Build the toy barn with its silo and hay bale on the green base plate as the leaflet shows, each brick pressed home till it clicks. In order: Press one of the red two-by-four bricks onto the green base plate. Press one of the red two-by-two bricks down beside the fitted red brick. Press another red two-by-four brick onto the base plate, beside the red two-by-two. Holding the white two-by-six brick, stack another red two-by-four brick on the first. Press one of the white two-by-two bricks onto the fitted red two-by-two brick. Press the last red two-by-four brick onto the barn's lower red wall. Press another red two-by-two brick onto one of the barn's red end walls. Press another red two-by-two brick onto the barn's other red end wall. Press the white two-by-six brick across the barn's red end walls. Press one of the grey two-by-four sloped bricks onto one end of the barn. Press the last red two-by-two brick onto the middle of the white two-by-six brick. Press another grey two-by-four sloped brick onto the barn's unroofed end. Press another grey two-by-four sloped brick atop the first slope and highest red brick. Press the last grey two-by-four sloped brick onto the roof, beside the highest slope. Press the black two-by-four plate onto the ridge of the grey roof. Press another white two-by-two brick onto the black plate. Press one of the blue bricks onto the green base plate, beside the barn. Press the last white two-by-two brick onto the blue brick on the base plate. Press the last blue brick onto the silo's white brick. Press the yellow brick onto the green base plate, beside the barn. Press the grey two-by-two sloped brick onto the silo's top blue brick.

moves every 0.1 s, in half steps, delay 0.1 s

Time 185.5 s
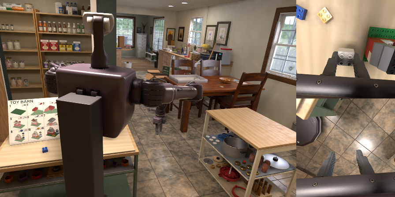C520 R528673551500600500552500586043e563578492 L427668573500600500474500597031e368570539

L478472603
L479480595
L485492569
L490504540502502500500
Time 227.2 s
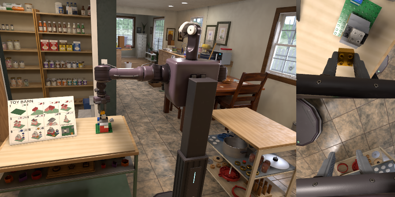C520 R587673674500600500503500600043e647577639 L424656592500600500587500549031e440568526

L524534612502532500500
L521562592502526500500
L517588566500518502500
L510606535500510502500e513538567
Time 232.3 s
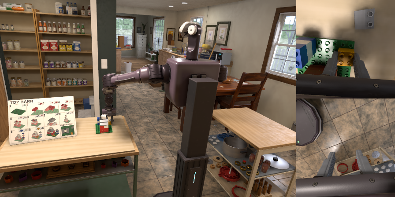C520 R587673673500600500503500600043e647577639 L429694618499600500596501527031e444587556

hold
hold
hold
L504508497
L504502497500500498514
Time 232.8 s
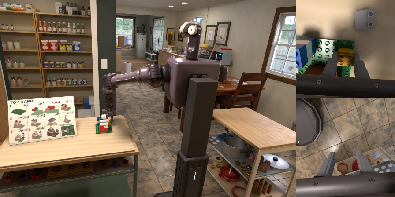C520 R587673673500600500503500600043e647577639 L429694618499600500596501527031e444587556

L504500497
hold
hold
hold
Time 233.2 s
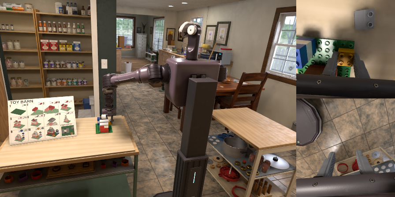C520 R587673674500600500503500600043e647577639 L430695618500600500596500527040e444587555

L502498498
L502492498
L502468500500498500500
L503446504500488500500
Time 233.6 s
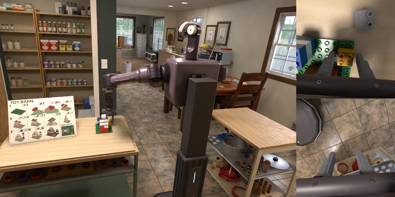C520 R587673674500600500503500600043e647577639 L430692618500600500596500527045e443586555

L504448513500458500500
L504462524500430500506
L505478532500418500500
L504488534500414500500
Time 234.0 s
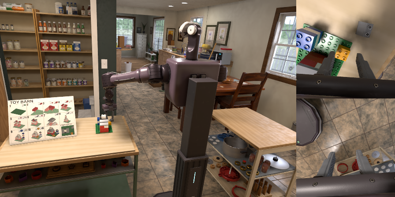C520 R587673673500600500503500600043e647577639 L430684623500600500574500567045e443585556

L506492534500414500500
L505492532500414500500
L505492530500414500500
L505494530500414500500
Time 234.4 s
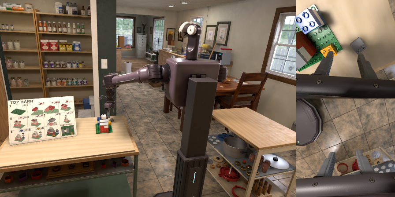C520 R587673674500600500503500600043e647577639 L430682631500600500516500599051e446588563

L505502530500414502500
L505512528498422500500
L503526520500444500500
L504536510500468502500
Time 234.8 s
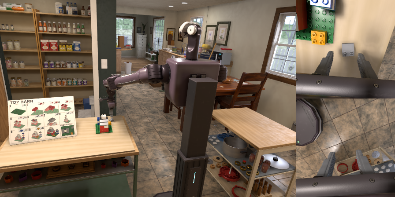C520 R587673674500600500503500600043e647577639 L431685638500600500461500592051e451592570

L502526500500486502500
hold
hold
hold
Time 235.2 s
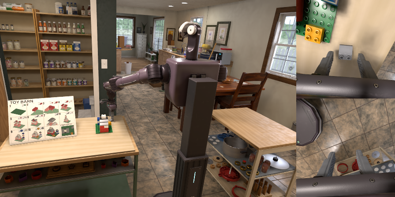C520 R587673673500600500503500600043e647577639 L430689638500600500455500589051e452594572

L504514497500502500500
L504528499
L504530499
L504522497500500500460
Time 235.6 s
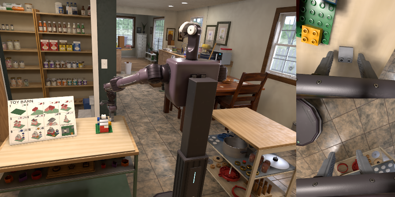C520 R587673674500600500503500600043e647577639 L431694638500600500456500590051e455596574

L503510495500500500460
L501500496500500500460
hold
hold
